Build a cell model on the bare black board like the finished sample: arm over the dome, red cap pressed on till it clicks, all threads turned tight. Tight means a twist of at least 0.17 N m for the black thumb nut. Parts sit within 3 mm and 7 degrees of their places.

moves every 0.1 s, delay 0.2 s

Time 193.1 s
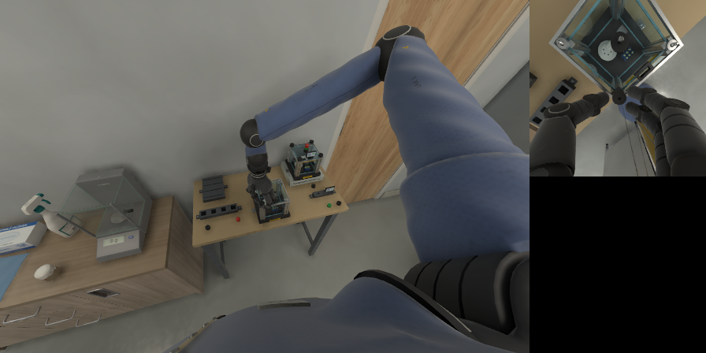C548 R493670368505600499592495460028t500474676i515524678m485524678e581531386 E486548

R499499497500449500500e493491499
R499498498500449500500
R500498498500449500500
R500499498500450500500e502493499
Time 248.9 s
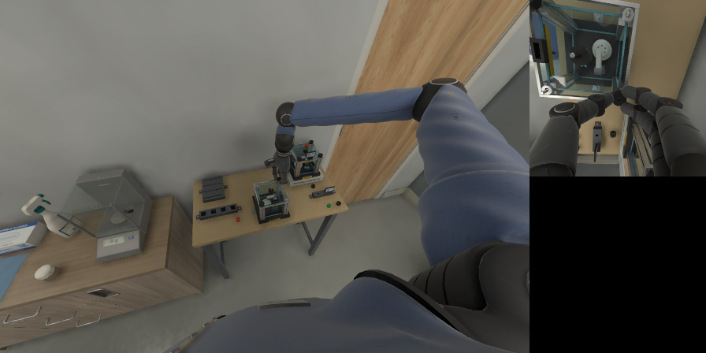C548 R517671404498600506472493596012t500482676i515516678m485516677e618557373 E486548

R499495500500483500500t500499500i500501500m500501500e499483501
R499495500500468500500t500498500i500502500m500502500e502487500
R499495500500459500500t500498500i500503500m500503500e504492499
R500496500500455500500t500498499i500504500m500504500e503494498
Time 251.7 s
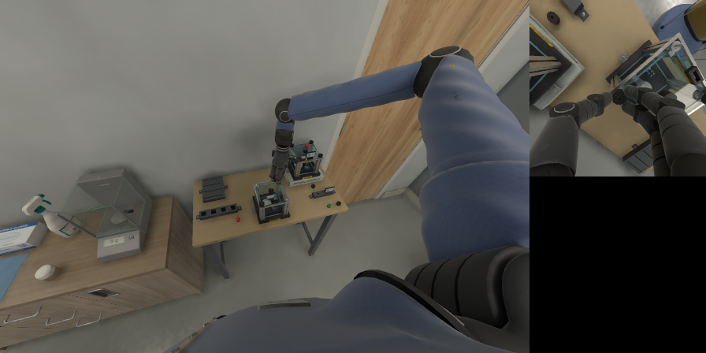C548 R516671406497600495448494415016t500480677i515520678m485517678e612540376 E486548

R499498498500506500500t500516493i500484494m500489496
R500498498500522500500i500484494e505504498
R501498498500540500500
R501498497500548500500i500485495
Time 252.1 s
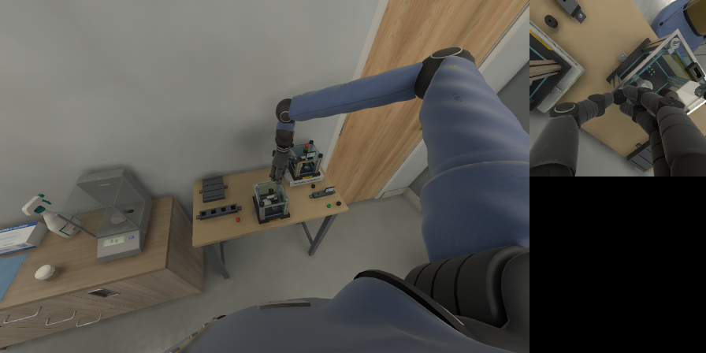C548 R517671406496600496436495424012t500482676i515518678m485514677e613542376 E486548

R501498497500550500500e513513494
R501498497500549500500
R500498496500548500500t500519492i500483494m500489496e508510496
R500499497500549499500t500521491i500482493m500486494e506510498
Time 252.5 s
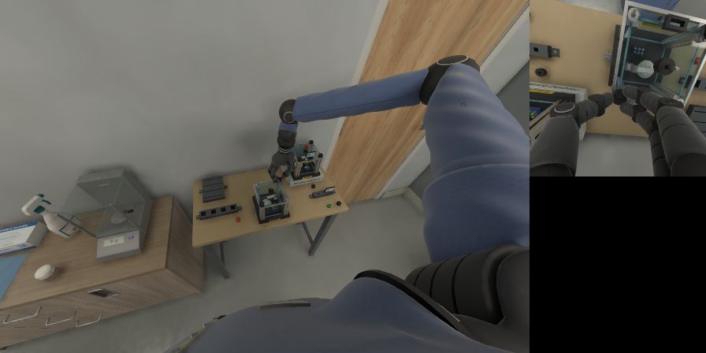C548 R517669406494600499402494484012t500482676i515517678m485515677e617544373 E486548

R499499496500549499500
R499498496500549500500t500520491
R499498496500548500500i500483493e502508500
R499499498500537500500e500503501
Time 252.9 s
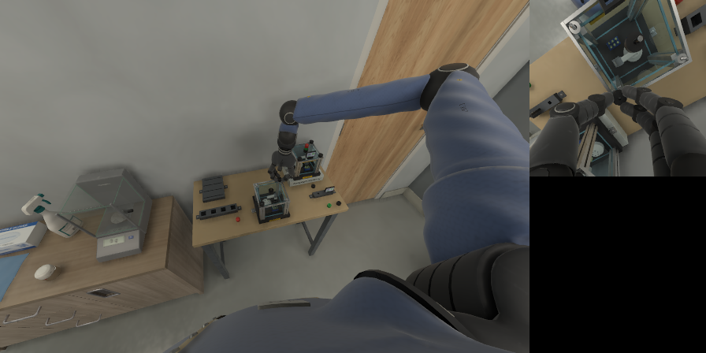C548 R517670405495600503414494551011t500482676i515515678m485517678e619550373 E486548

R500499500500519500500t500518492i500488495m500481493
hold
Ri500491496m500480492
hold
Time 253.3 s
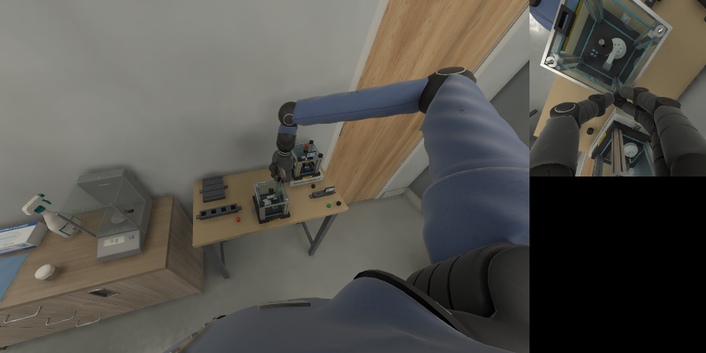C548 R517671404495600504436494577011t500483676i515512677m485519678e619551373 E486548

R502499501500494499500t500509496i500496498m500490496
R502499501500483499500t500499500i500499500m500499500
R502498501501480500500t500499500i500501500m500501500
R501496501501486500500t500498500i500502500m500503500
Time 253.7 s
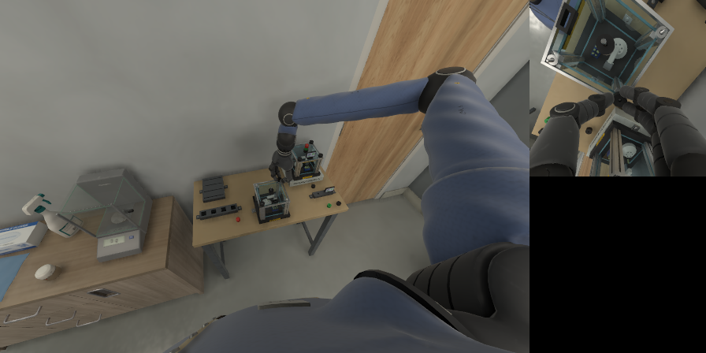C548 R517671404496600504428494569013t500481676i515513677m485519678e619550373 E486548

R501493501500492500500t500497500i500503499m500504500
R500490501500495500500t500492500i500510499m500508500
R501485500500496500500t500489501i500516500m500509500
R502479500500497500500i500515501
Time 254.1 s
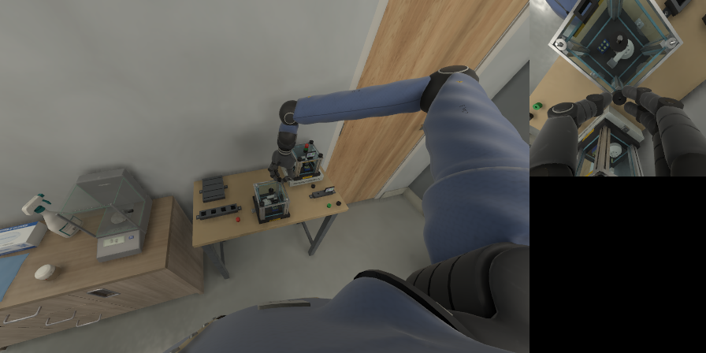C548 R517669405495600503418494558022t500477676i515518677m485524678e620549372 E486548

R510477502501493500500t500495500i500508501e511487493
R523482506501485500500i500502501e519486488
R536490510501478500500t500499500
R545499514501474500500t500499500i500499500
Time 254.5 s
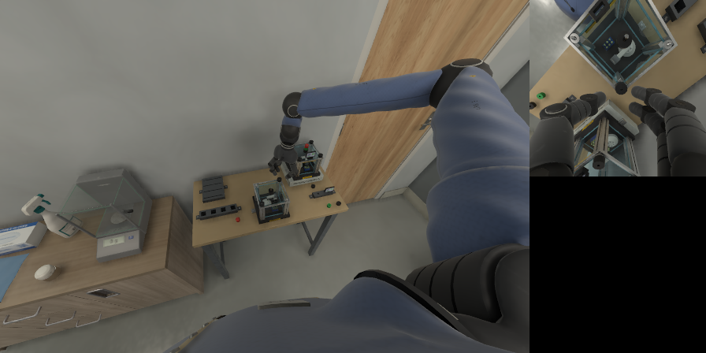C548 R523661406494600504412493547041t500468676i515532678m485531678e625544369 E486548

R548508515502472500500
R549513515502471500500
R546517513502471500500e526505480
R545519514502472500500e523503482
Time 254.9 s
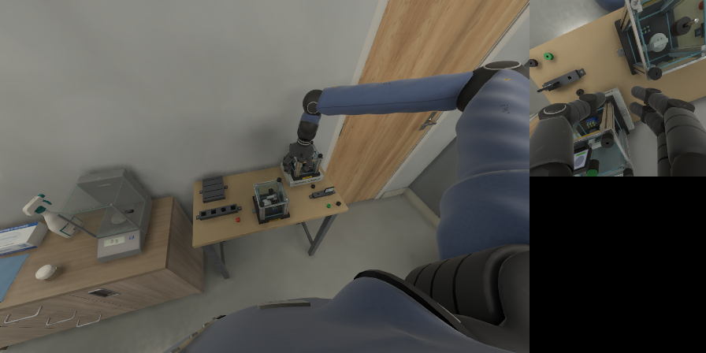C548 R542664413493600503401492509041t500468677i515531678m485531678e638545360 E486548

R543522513503473500500
R542526512503475500500
R538532511503478499500
R532535509502481499500
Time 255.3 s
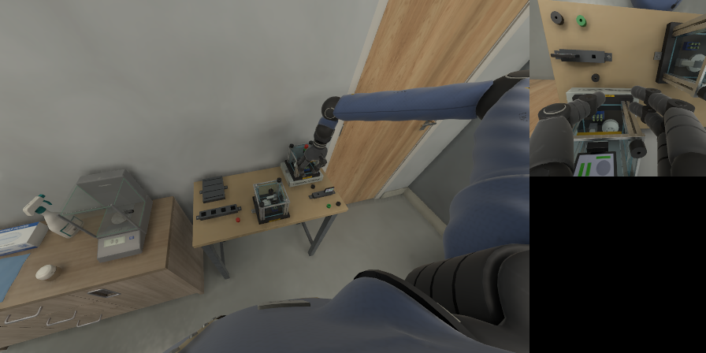C548 R561675419491600503405492469041t500468677i515531678m485531678e646548353 E486548

R522539506502486499500e500515501
R510541502e494515505
R501536499
R499527498501500500500
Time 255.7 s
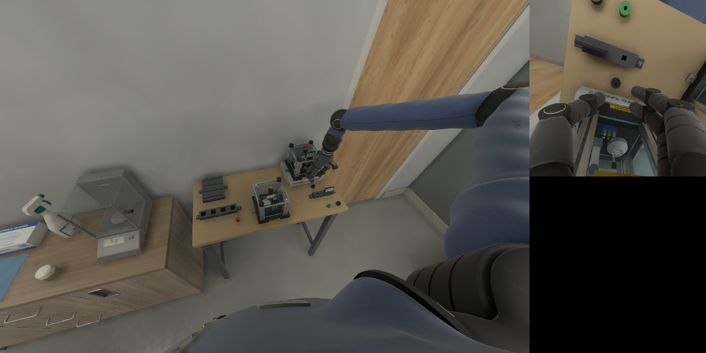C548 R571691422491600503413494450041t500468677i515531678m485531678e646552353 E486548

R499517498
R499505499
hold
hold
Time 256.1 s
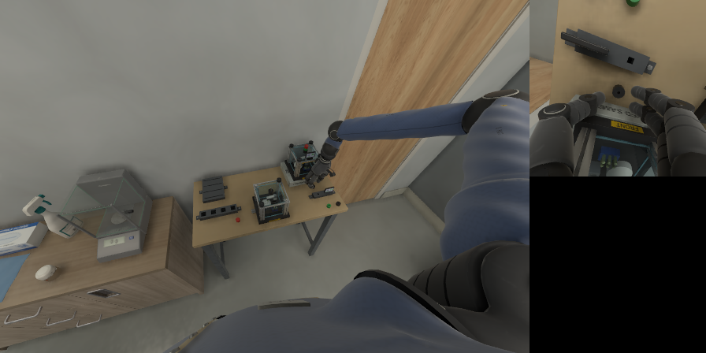C548 R571700422491600503413494450041t500468677i515531678m485531678e645557354 E486548

R499498498
hold
hold
R499507498t500504500i500496500m500495500
R499515498t500512500i500488500m500487500
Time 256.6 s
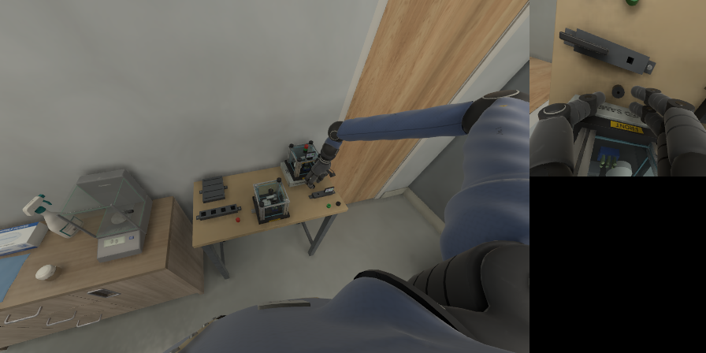C548 R571700422491600503413494450041t500468677i515531678m485531678e645557354 E486548

R500515498t500512500i500488500
R500509499501500501500t500511500i500488500m500493500
Rt500507498i500494498m500494498
R500500498t500514495i500489496m500488496
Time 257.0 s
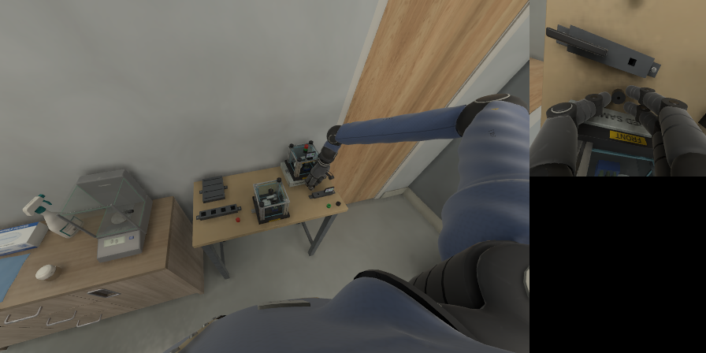C548 R571706422491600503414494450017t500480677i515519678m485519678e644560355 E486548

R499500499t500515493i500489495m500486495
Rt500512495i500491497m500489496
hold
Rt500512495i500491497m500488496
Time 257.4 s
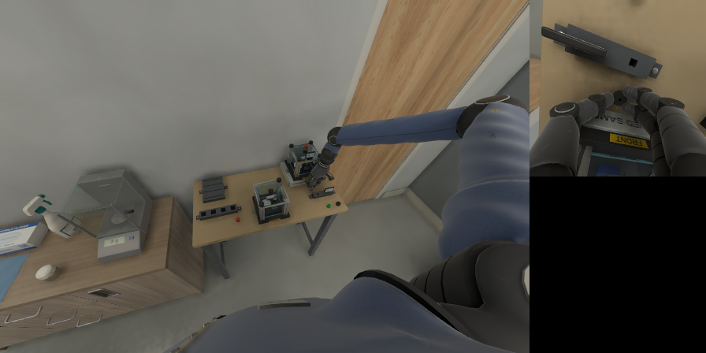C548 R571707422491599504413494450013t500482676i515517677m485518678e644561355 E486548

Rt500514494i500489496m500487495
Rt500516493i500488495m500486494
hold
Rt500515493
Rt500516493m500486495
R499497499
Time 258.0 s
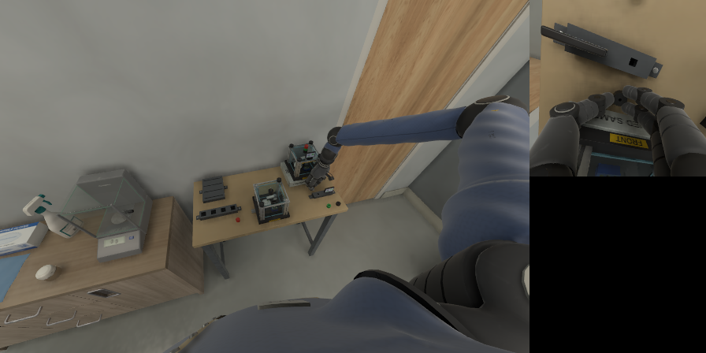C548 R571707422491599504413494450012t500483675i515517677m485517677e644561355 E486548

R499487499i500488496m500485495
R500475499m500485494e503488499
R500460499
R498450498500499500500
R497444496500495500500
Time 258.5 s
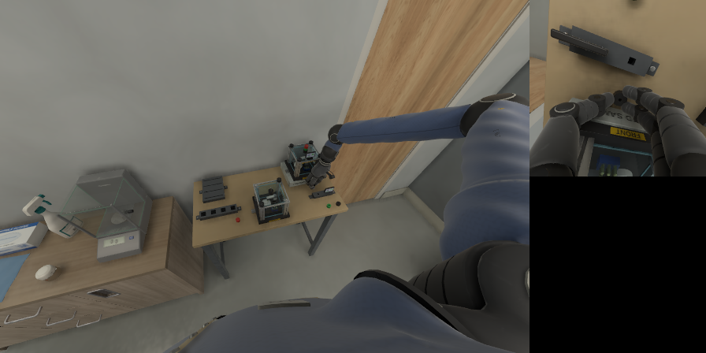C548 R571699422491599504413494450012t500483675i515517677m485517678e646555353 E486548

R494445494499489499500e506477495
R488451489499475499500e501477499
R482457484499462499500e496478503
R480468480499456499500e494483505
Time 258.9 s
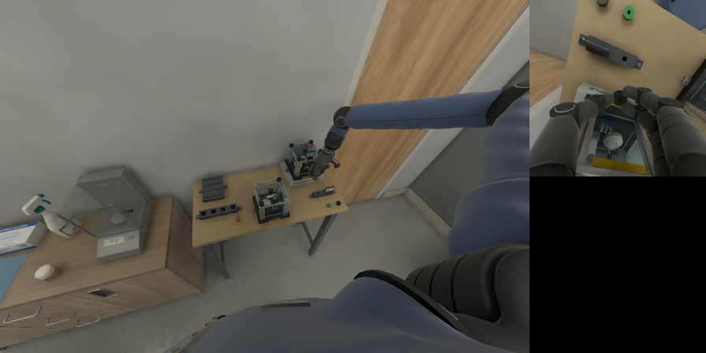C548 R569677421490599504420494440012t500483675i515517677m485517678e650546349 E486548

R479474480500455500500e492484506
R479480479500454500500t500515494i500489496m500486495e488486509
R478482479499454499500e487486511
R478485479500454499500e485487512
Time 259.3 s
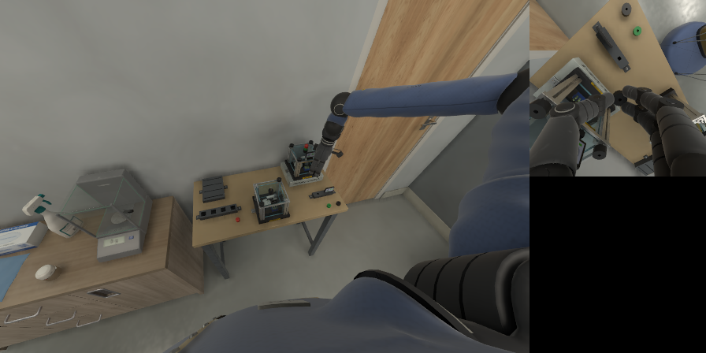C548 R562665413491600498471496405012t500483675i515517677m485517678e648538351 E486548

R478488479500455500500e484488512
R479489479499455500500e482487513
R479490479499455499500
R479492479500454499500
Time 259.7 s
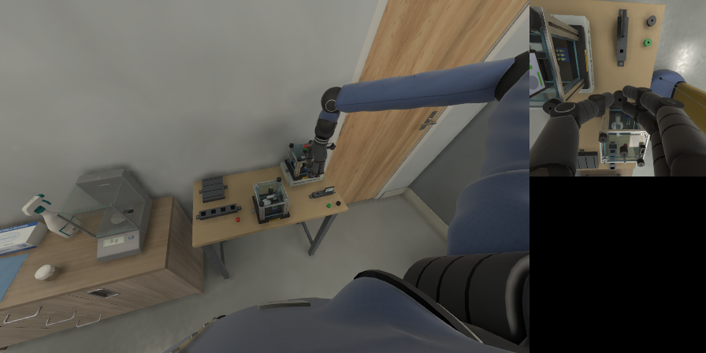C548 R553660404495600494537496407012t500482676i515517677m485517678e641532356 E486548

R479493479500454500500t500514494
R479494479500454500500m500487495e481489512
R478495479500455500500e478488513
R478497478500455499500e478489513
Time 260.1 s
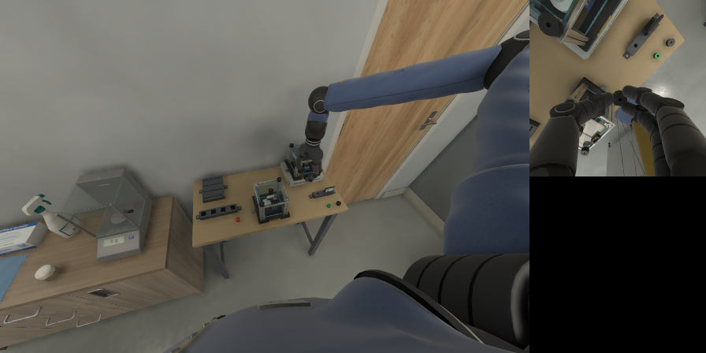C548 R545657396501600493587496451012t500482676i515517677m485517678e633527361 E486548

R479498478500455499500e479491512
R479499479500455500500e479493511
R480500479499456500500e479494511
R480502478500455499500e477496512
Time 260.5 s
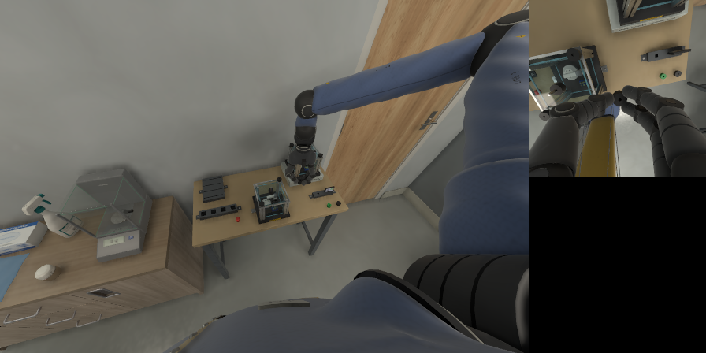C548 R536656387506600496599494515012t500482676i515517677m485517678e623522367 E486548

R479505478500455500500e478498511
R479510478500456500500e479502511
R481514480500459500500e480506511
R487518486500471500500
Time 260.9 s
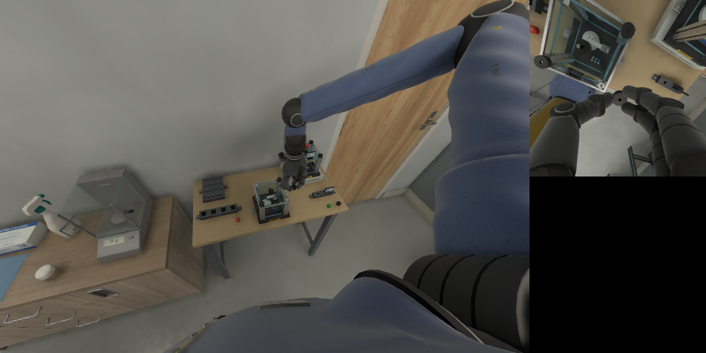C548 R528658379509600501569493572012t500482676i515517677m485517678e612520373 E486548

R494518493500486500500
R499512496
hold
hold
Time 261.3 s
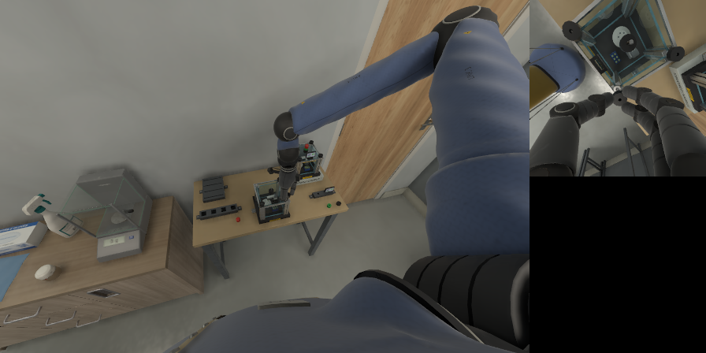C548 R524666374509600504539493592012t500482676i515517677m485517678e607524376 E486548

hold
hold
hold
R499499499
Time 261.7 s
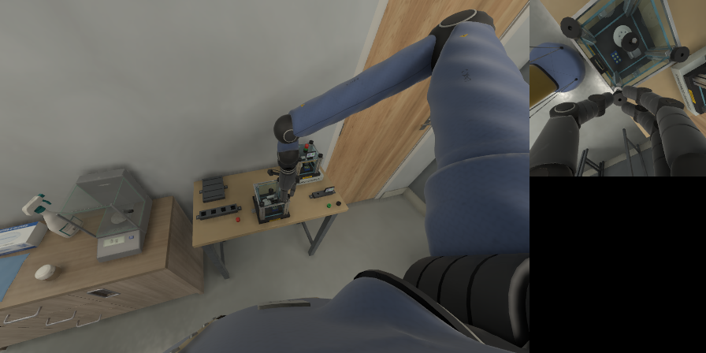C548 R523666374508600504539493592012t500482676i515517677m485517678e607524376 E486548

R499499499
R499499499
R499499499
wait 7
R498501499501499500500
R498502499502499499500
R499503498
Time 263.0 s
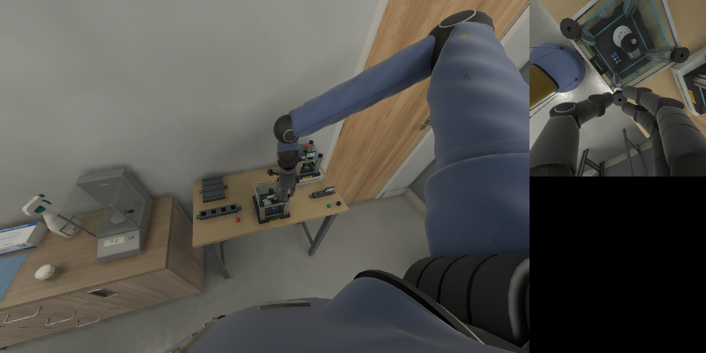C548 R523667374508600504539493592012t500482676i515517677m485517678e607525376 E486548

R500503498
R500504498
R500503499
R499501499
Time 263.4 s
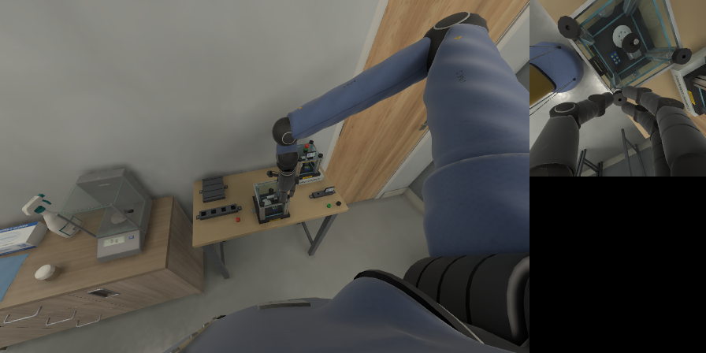C548 R523669374509599506538491592012t500482676i515517677m485517678e606526377 E486548

hold
hold
hold
R499500499t500521490i500485494m500481492
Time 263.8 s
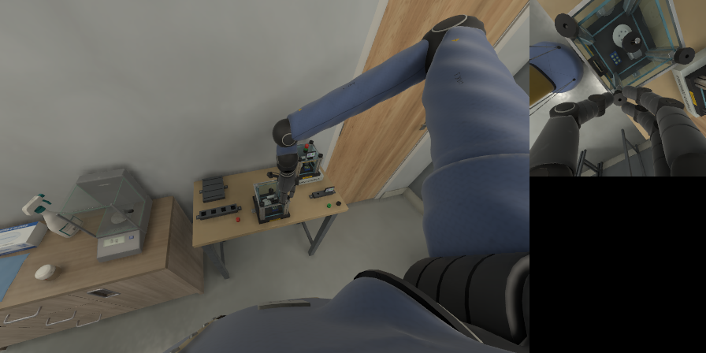C548 R523670374509599506538491592012t500482676i515517677m485517678e606527377 E486548

R499501499t500522489i500484493m500480491e508512499
R499501499t500523489i500482493m500479491e512517498
R500502499500504500500t500523489e511516498
R499501500500521500500t500524489m500478491
R498499500500540500500
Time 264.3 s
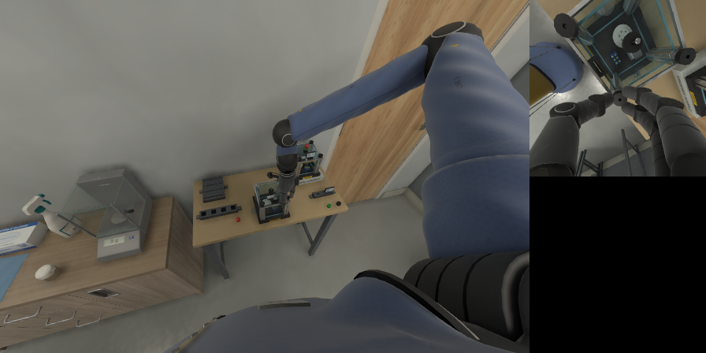C548 R523670374509599506539491592011t500483675i515516677m485517677e608531377 E486548

R498500501500550500500m500479491
R498500502501552500500t500523489i500483493e506509499
R499499502501554500500
R499500502500554500500e514511495
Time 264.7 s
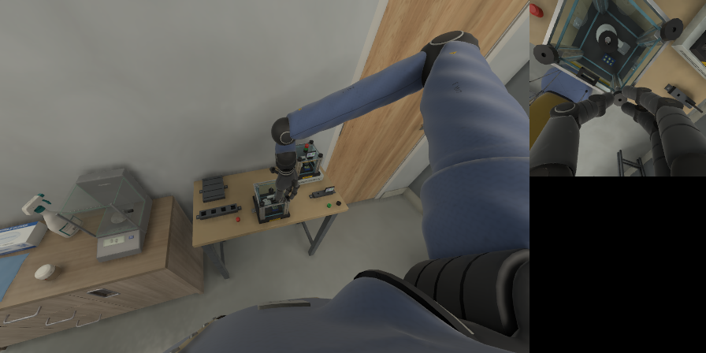C548 R523670375510600500582492556011t500483675i515516677m485517678e609535377 E486548

R500500502500553500500t500522490i500484494m500480492
R500499502500553500500e519511492
R500500501501554500500
R501500501501554501500e521510489
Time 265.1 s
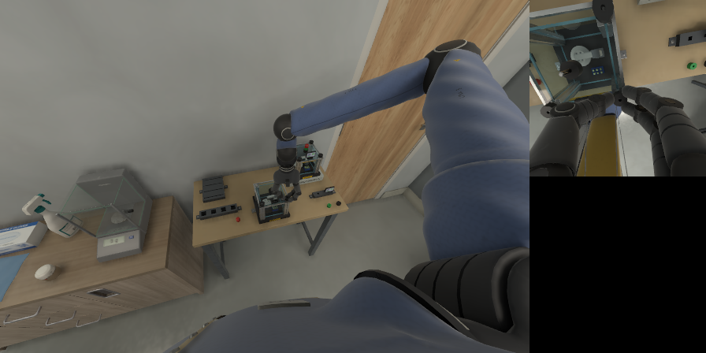C548 R523670376506600493598493482011t500483675i515516677m485517678e615539375 E486548

R501500501500553501500
R501500500500553501500
R501500500500553500500t500520490e522512488
R501500499500552500500t500520491
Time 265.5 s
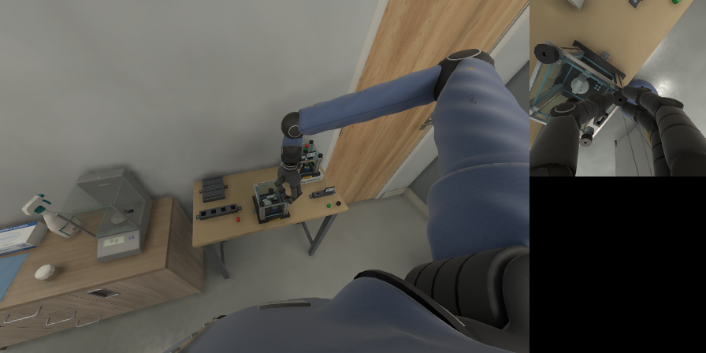C548 R523671377498600491557493418011t500483675i515516677m485517678e623543370 E486548

R501500499501551500500i500484494
R501500498501550500500e520510488
R501500498501550501500
R501500498500549501500
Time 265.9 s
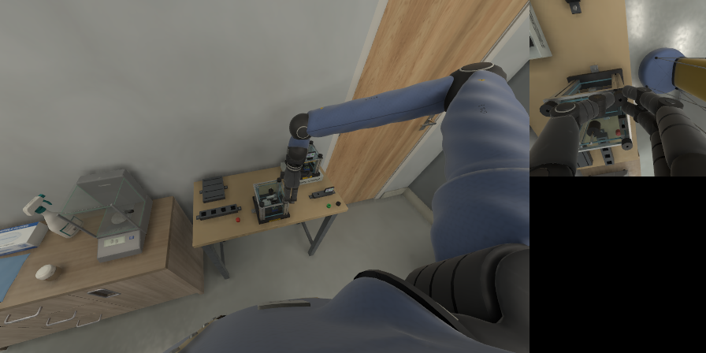C548 R524671377492600495486494401011t500483675i515516678m485517678e630548366 E486548

R500500498500547500500
R500500497500546500500e506504496
R500500497501545500500
R499500497501545500500
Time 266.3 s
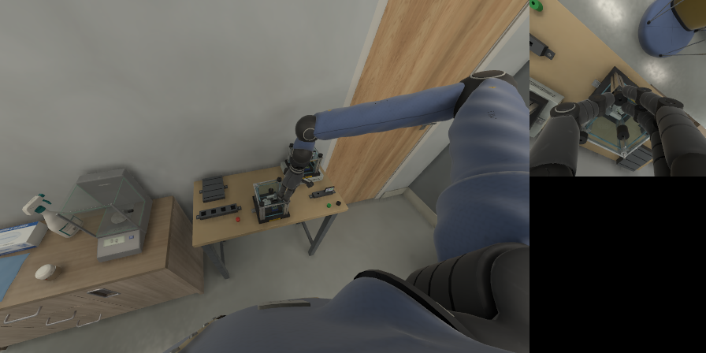C548 R525671376490599501425493434011t500483675i515516678m485517678e634550364 E486548

R499500497500545500500
R499500497500545500500
R499500497501545500500
R498500497501543500500
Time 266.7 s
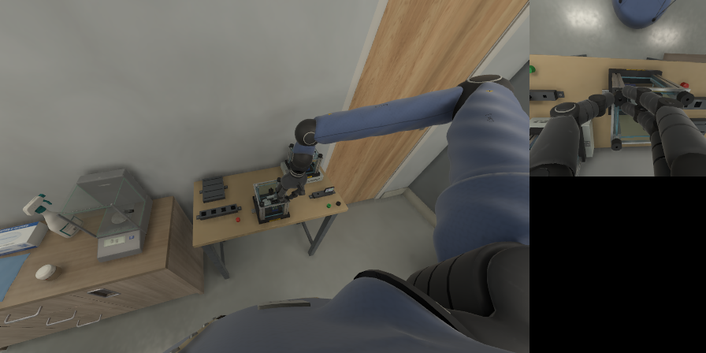C548 R525671376492599507401492494011t500483675i515516678m485517678e633553364 E486548

R498500497500543500500
R498500498500544500500e482483512
R498500498500545500500
R497500498500538500500
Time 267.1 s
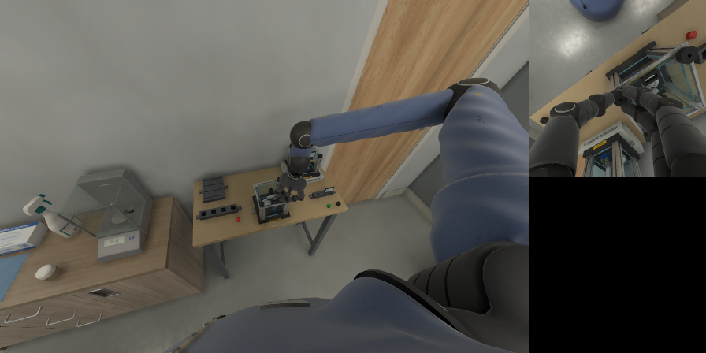C548 R525671375497599511417491554011t500483675i515516678m485517678e628552368 E486548

R499500499500521500500
Rt500519491i500485494m500481492
R500500499500501499500
hold
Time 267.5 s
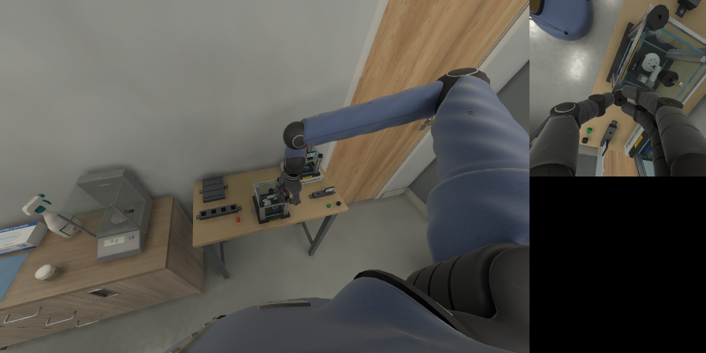C548 R525671375501599511447491584011t500483675i515516678m485517678e624550370 E486548

hold
R499499499t500512495i500491496m500488495
R500498499500497500500t500502499i500498499m500498499e501487499
R500498500498484502500t500499500i500501500m500501500e507480495
